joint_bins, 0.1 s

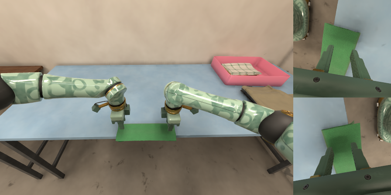R joints 75 26 -79 92 101 -110 9, 506 -109 64, 6 -2 -100, -100 -2 -6, 37. L joints 99 25 -111 91 -114 80 134, 510 114 73, 3 -1 -100, 100 2 3, 37. Torso joints 309. Base. Head 0 42. Camera 161 0 552, 74 0 -67, 0 -100 0

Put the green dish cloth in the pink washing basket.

127 134 126 146 115 129 139 91 133 132 129 137 125 130 132 88 128 128 128 128 128 128
